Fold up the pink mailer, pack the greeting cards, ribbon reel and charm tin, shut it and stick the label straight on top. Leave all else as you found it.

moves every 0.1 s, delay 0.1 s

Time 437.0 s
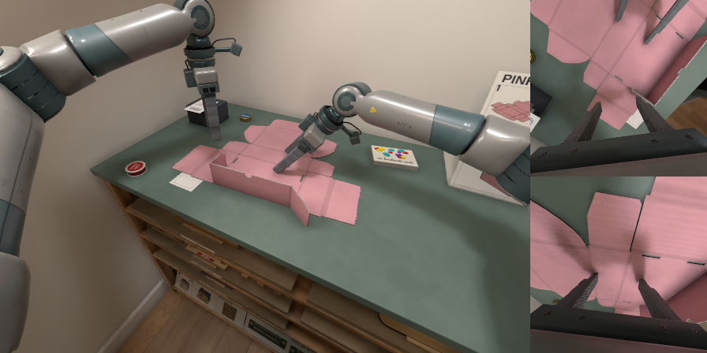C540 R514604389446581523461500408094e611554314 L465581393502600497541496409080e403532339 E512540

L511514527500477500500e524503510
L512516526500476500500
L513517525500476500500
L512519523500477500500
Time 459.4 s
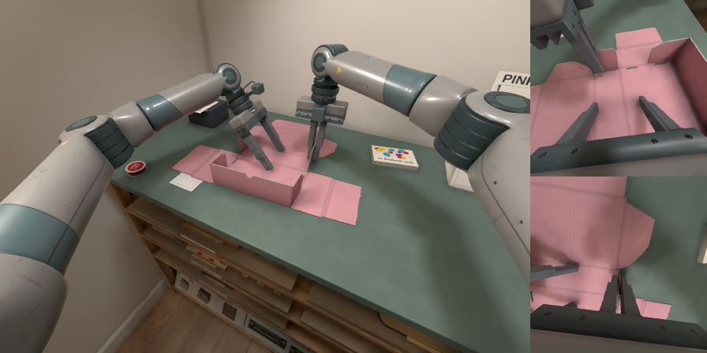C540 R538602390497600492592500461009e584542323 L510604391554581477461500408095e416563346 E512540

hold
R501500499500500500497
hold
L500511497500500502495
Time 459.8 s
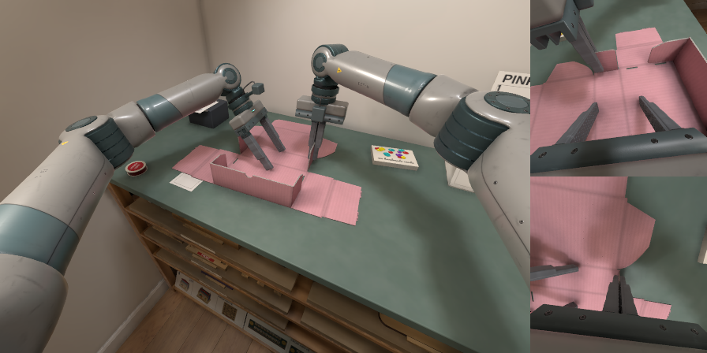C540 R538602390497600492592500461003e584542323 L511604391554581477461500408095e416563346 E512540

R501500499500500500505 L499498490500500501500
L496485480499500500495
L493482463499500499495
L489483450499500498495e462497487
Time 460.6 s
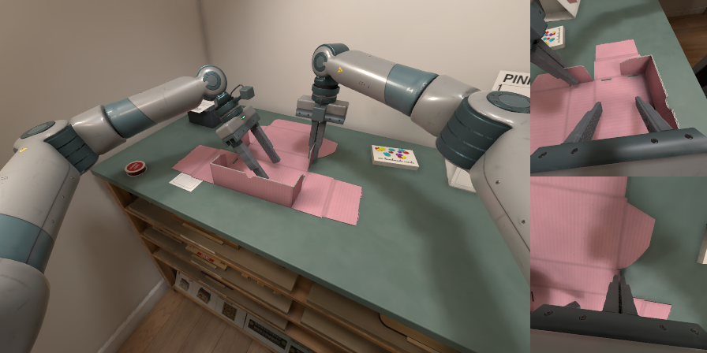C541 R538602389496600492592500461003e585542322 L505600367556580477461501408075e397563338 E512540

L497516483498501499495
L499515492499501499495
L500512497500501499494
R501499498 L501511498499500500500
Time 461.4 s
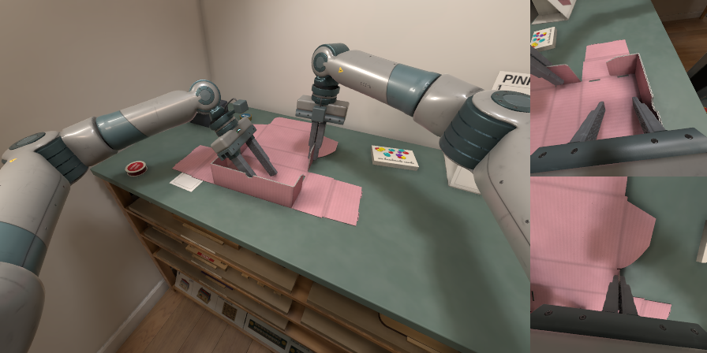C540 R538601388498600495592500461003e587541321 L504604363558578475460500408064e394567337 E512540

R493487485506500497500
R493488485510500495500
R493488484513500494500
R492490483515500494500 L501512500
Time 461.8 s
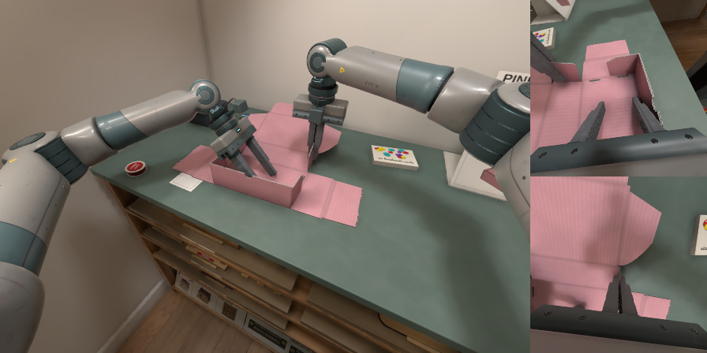C540 R536598385504600508592499460003e593537319 L504604363558577474460500409064e394567337 E512540

R491492481514499495500
R490494480512499495500
R489497479509499496500
R489500478506499497500
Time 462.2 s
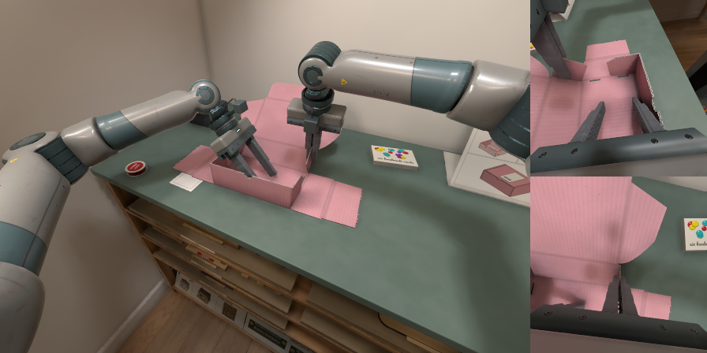C540 R534596380512596526591500459003e598533317 L504604363558578474459500409063e394567337 E512540

R488503477503499499500e501494498
R488506477e500497499
R488509477e499502501
R489512478
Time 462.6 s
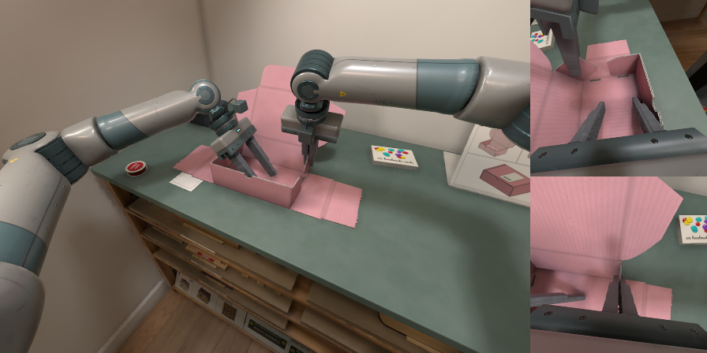C540 R532596374513594531591500460003e599530316 L504604363558578474459500409063e394567337 E512540

R489515479495499502500
R490517481
R492515486495499502500
hold
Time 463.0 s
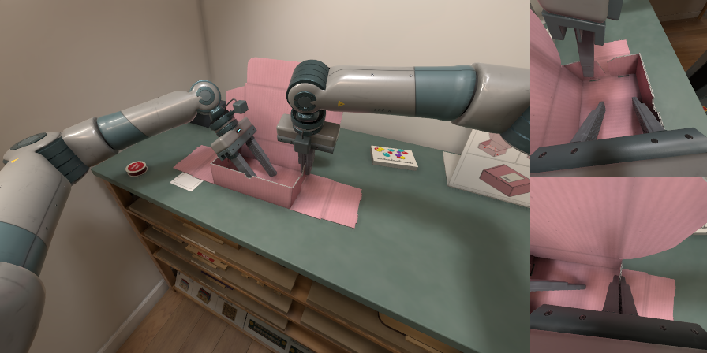C540 R529600369513595530591500460003e599532317 L504604364558578474459500409063e394568337 E512540

hold
hold
hold
R498505498498499501490
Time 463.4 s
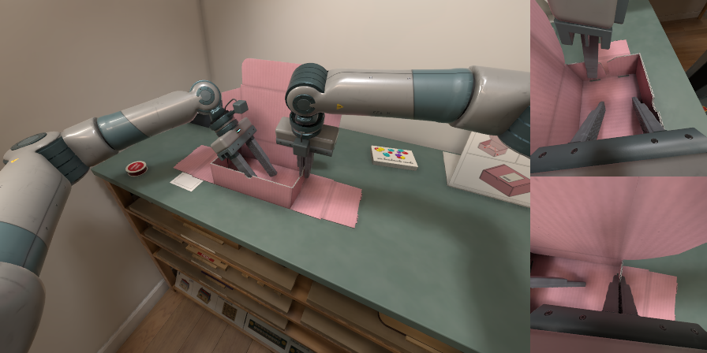C540 R529600368513595528591500459003e599533317 L504604364558578474459500409063e394568337 E512540

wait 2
R498505498
hold
R498506497 L500508500
R498509497 L493492499
R498511497 L485473498500498502500
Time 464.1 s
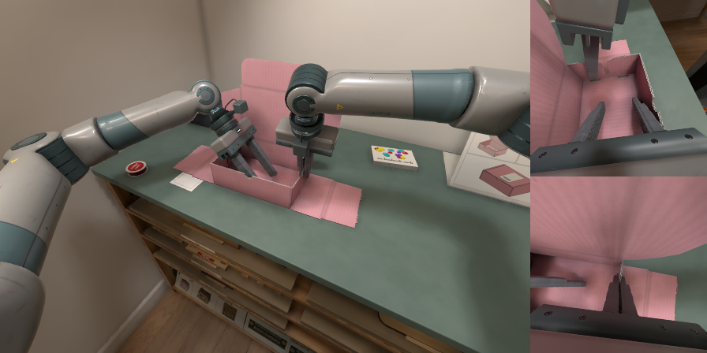C540 R529600368513595529591500460002e599532317 L504604363558578474459500409063e394567337 E512540

R498512497 L476461499500494504500
L472457500499489506500e482470492
L472464501497485508500
L473468503496482509500
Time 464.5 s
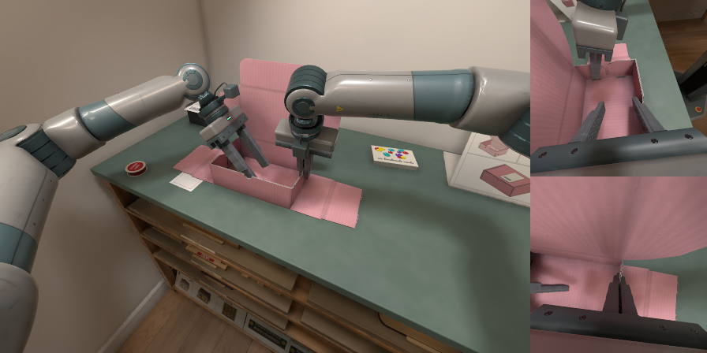C540 R529601367513595529591500459003e599532317 L496592363556580479467497405064e388558334 E512540

L474472505495480510500
L473474507495479511500
L471479510495479511500
L469484514496480511500
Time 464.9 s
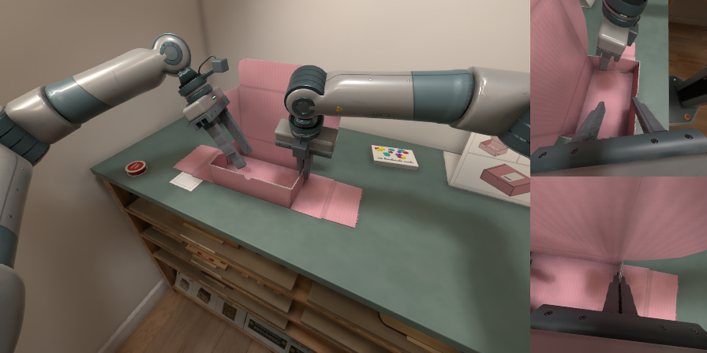C540 R528601367513595529591500459003e599532317 L487583365550586487491490401064e384550331 E512540

L468491517496480511500
L468495519496480511500e495485495
L469499520496479510500e495486495
L468499521496479510516
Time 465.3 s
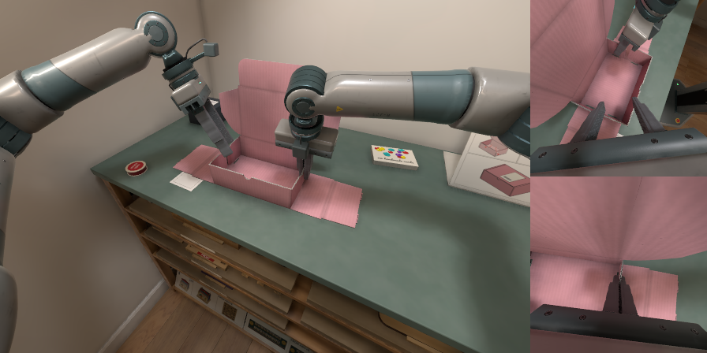C540 R528601367513595529591500459003e599533317 L476580371542591493517485403064e381545329 E512540

L469500521496480511500
L469501522496480511500
L470502522496480511500
L470505522496479511500
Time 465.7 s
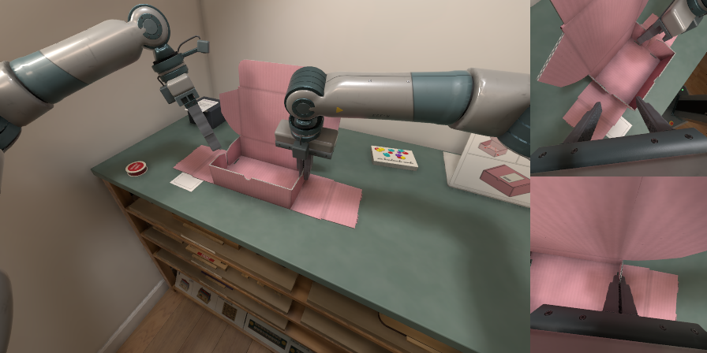C540 R528601367513595529591500459003e599533317 L465580378532595497542484411080e381542329 E512540

L470509521496479511500
L472512521496479511500
L474516521496480511500
L475520520496480511500
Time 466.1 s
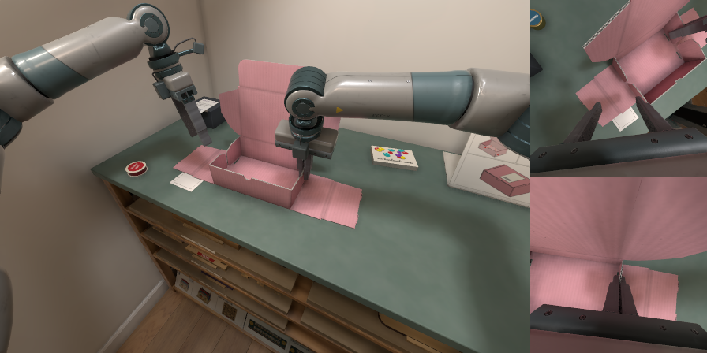C540 R528601367513595529591500459003e599533317 L455583386520598499565486425080e383541330 E512540

L478524518496480511500e511499507
L481527516497480510500
L485529513498485508500
L489531509499491505500
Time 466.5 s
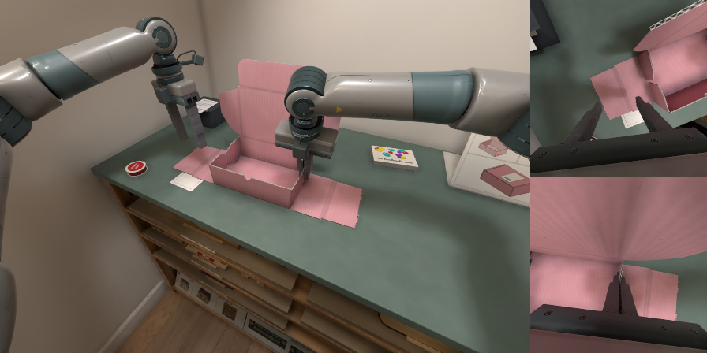C540 R528601367513595529591500459003e599533317 L447591392509600497582491443080e386541332 E512540

L494528505
L497522502
L500515500
L501511500
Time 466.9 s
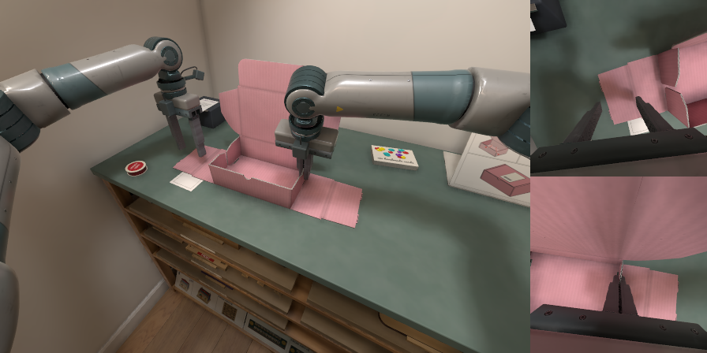C540 R528601367513595529591500459003e599533317 L445600394506600496585493447080e386545332 E512540

hold
hold
hold
L500500500
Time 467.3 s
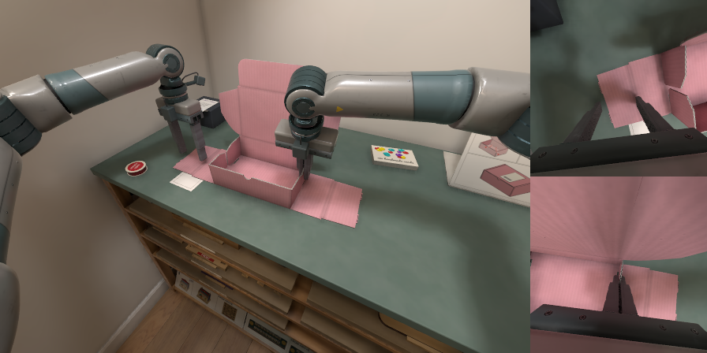C540 R528601367513595529591500459002e599533317 L445603394506600497585494447080e386546332 E512540

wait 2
R499509500 L502503499
L504506499500499500500
R499510500 L505509499
L505509500
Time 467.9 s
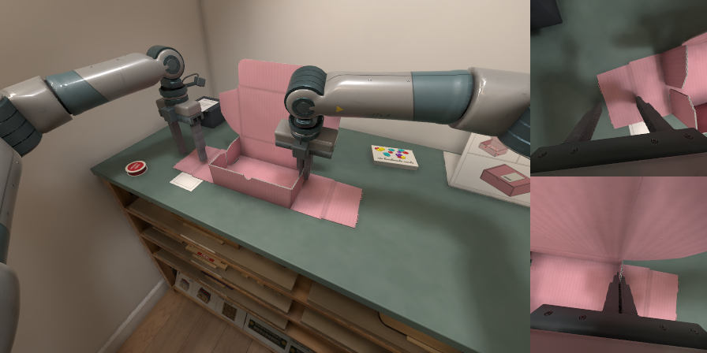C540 R528601367513595529591500459003e599533317 L445604394506600497585493448080e386547332 E512540

L506506499
L507503498
L508502497
L509502496501500499500
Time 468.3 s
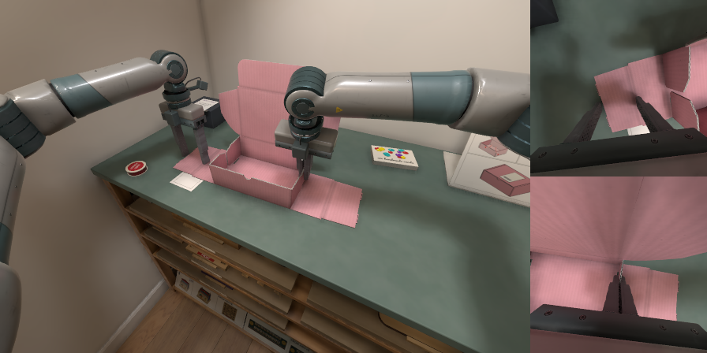C540 R528601367513595529591500459003e599533317 L447606394505600497585494448080e386547333 E512540

L507501497505500496500
L505500498510500492500
L505499498514500489500
L505499498515498488500e467506475
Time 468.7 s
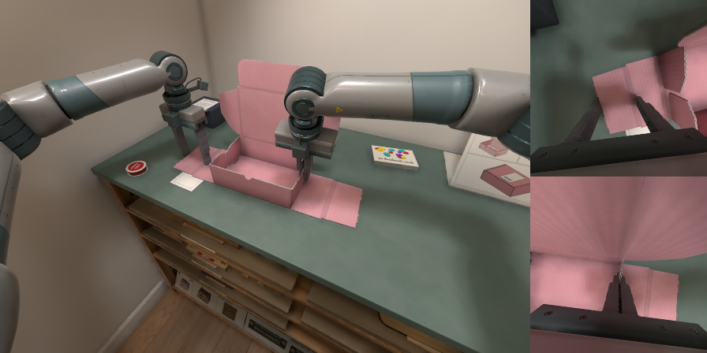C540 R529601367513595529591500459003e599533317 L448606393509599505585495448081e380549329 E512540

L506499500511493491500e478504483
L508500501505487495500
L508501503501482498500
L507500504499482498500
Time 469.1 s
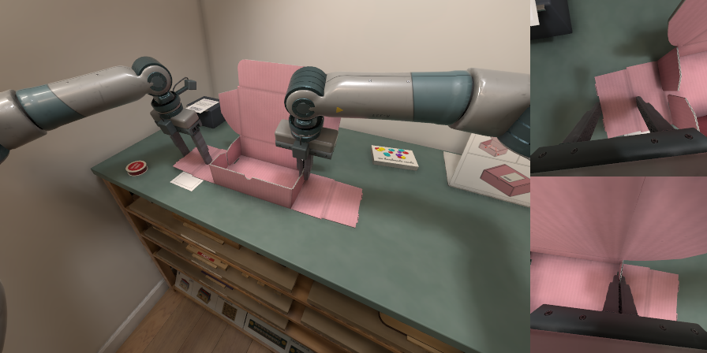C540 R529602367513595529591500459003e599533317 L448605394515597520590495456081e376549325 E512540

L505495502495489498500
L505489499490498496500
L505482497486505495500
L506477496484508494500
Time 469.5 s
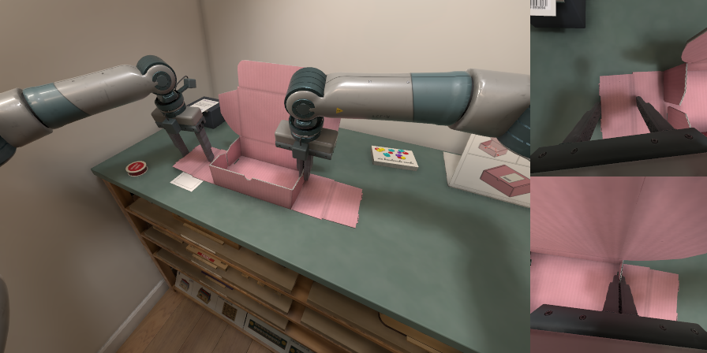C540 R529602367513595529591500459003e599533317 L449604395514598515594491467081e378548327 E512540

L508471495483510494500
L510465494483509494500
R500508500497499502500 L514460493486507493500
R501507500496499502500 L516458493491504492490e516484508
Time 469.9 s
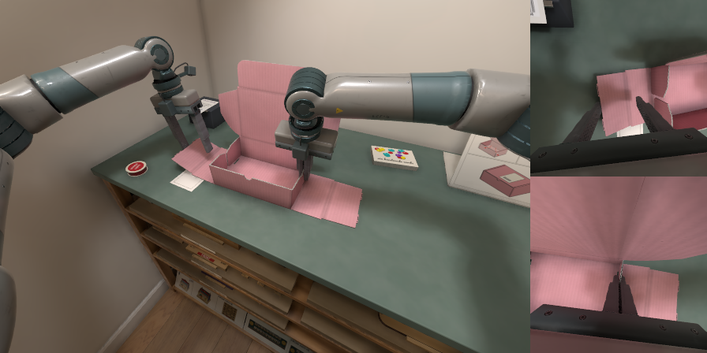C540 R528602367513595529591500459003e599533317 L450594393521598494590478461080e386545332 E512540

R501506500495499502500 L518459491498501492500
R501505500495499502500 L521461490503499494471
R501505500496499502500 L527466487508498497500
R501504500496499502500 L534472484512497501485
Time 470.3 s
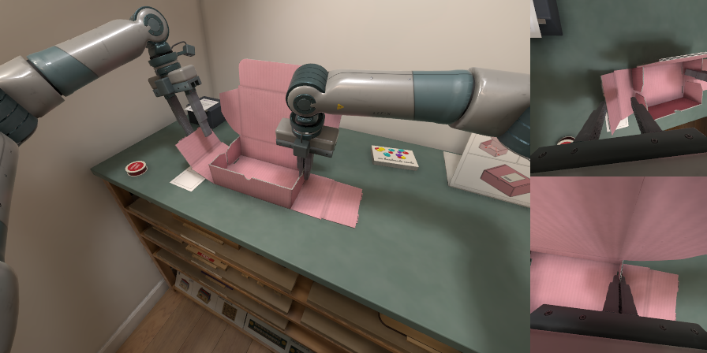C540 R529601367511596525591500460002e599533316 L456580390529595492587470461050e386539331 E512540

L539479482515497506500
R501505500 L541485480516498509495
L542492480515499510500e519481507
L536496482513499509500e520481507
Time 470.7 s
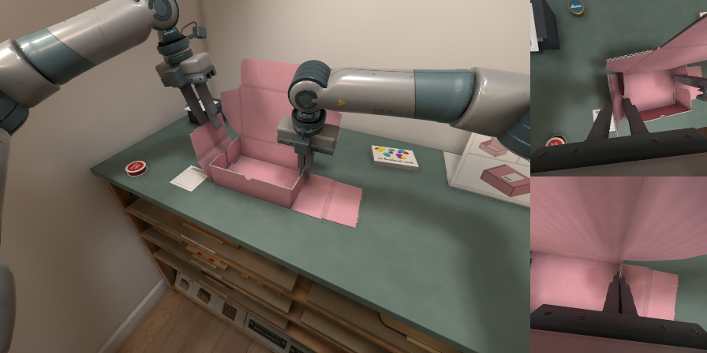C540 R529601367510597523592500460002e599533316 L469573384522597509590484459031e389533332 E512540

L510493494509499506500
L480486507507500503500
L456484517505500500500
L446487521504500499500
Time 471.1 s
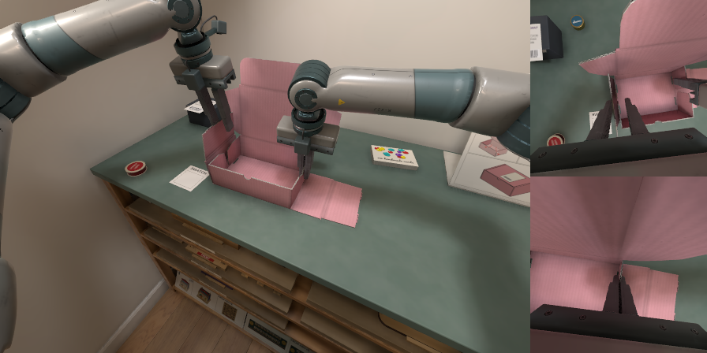C540 R528601367510597523592500460002e599533316 L470570383514597521591495459031e387530330 E512540

L444494522504500499500
L444500523504500500500
L445506523505500500500e472512481
L446511523505500500500e473511480
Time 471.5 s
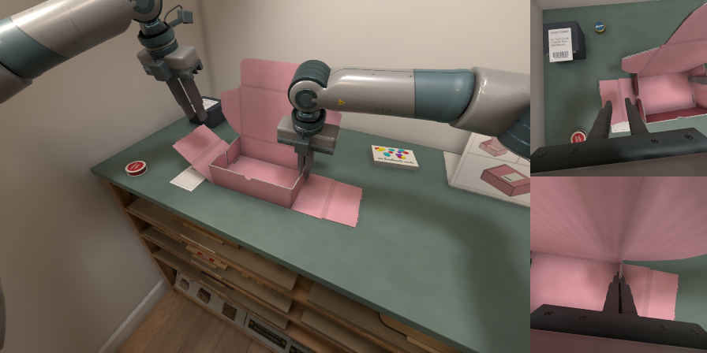C540 R529601367510597523592500460002e599533316 L451569391516596525591496458030e377534323 E512540

L453523519505500500500e475517482
L463536515505499500500e477523484
L477549509505499500500e480526486
L489553504505500500500
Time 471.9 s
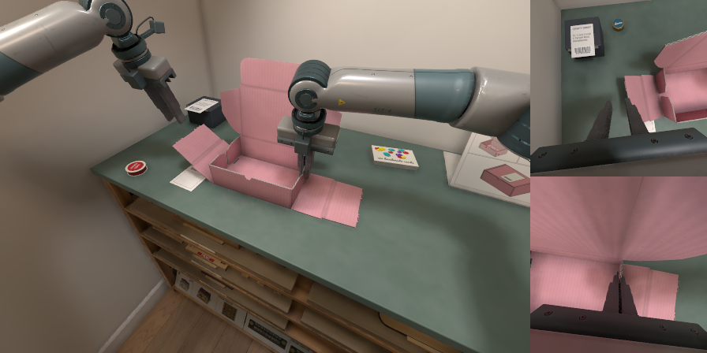C540 R529601367510597523592500460002e599533316 L436578397516594530591498459030e369541317 E512540

L497539501
L500520500502500500500
hold
hold
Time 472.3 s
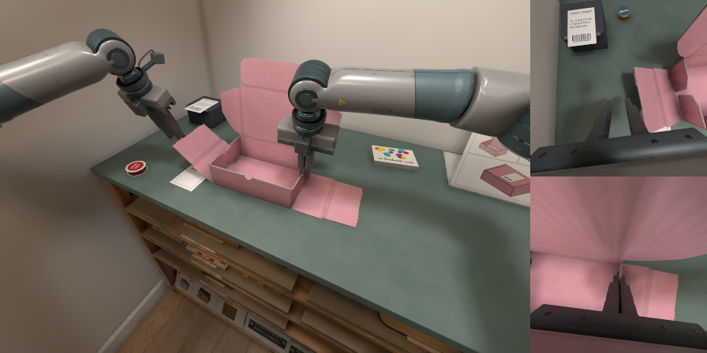C540 R529601367510597523592500460002e600533316 L434590398516593534591499458030e366545315 E512540

L501499499
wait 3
L502499499
hold
hold
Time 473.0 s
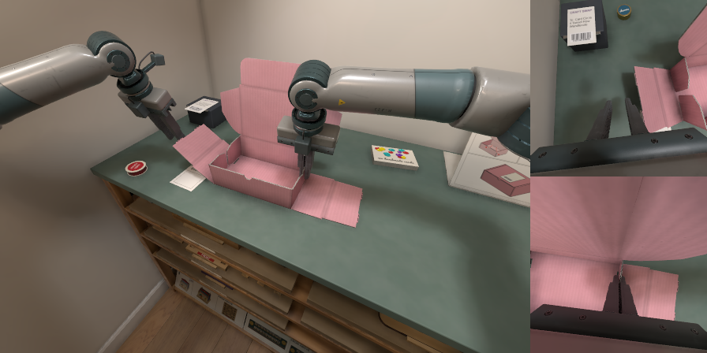C540 R529601367510597523592500460002e599533316 L434590398516593534591499459030e366545315 E512540

hold
L509498495
L518496492
L523489489
L523482489
